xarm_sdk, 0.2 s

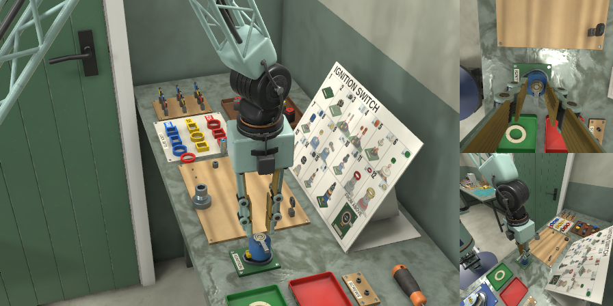R 676 272 96, 1 0 -100, 99 -10 0, 34. Base. Camera 348 -676 938, 23 80 -55, 96 -28 -2
arm.set_servo_cartesian([676.0, 272.0, 96.5, 179.7, -0.3, 84.0])
arm.set_gripper_position(166)
base.move(0.0, 0.0, 0.0)

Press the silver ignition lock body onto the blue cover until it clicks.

arm.set_servo_cartesian([666.6, 299.6, 109.4, 180.3, 0.2, 72.4])
arm.set_gripper_position(204)
base.move(-0.1, 0.0, 0.0)
